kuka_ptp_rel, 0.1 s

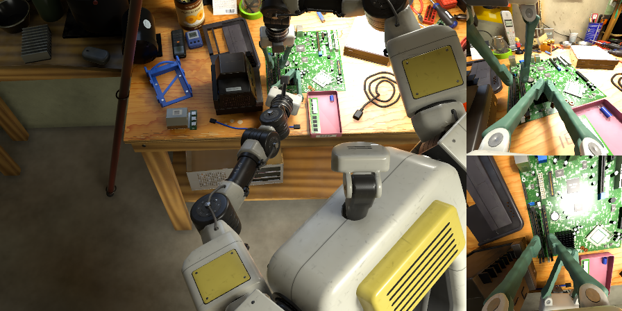R joints 140 32 -121 70 -75 17 -9, 697 -392 965, 7 -6 -100, -70 -72 0, 16. L joints 95 -19 -92 55 -2 -15 -120, 632 -403 950, 46 -85 -28, -89 -43 -15, 0. Torso joints 401. Camera -35 404 2258, 40 -31 -86, -70 -71 -7

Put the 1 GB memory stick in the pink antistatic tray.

R: PTP_REL {A1 -0.63, A2 0.09, A3 0.06, A4 0.05, A5 0.47, A6 -0.43, A7 0.15}
L: PTP_REL {A1 0.00, A2 -0.02, A3 0.00, A4 -0.06, A5 -0.01, A6 0.04, A7 0.00}
L: GRIP(0.3)
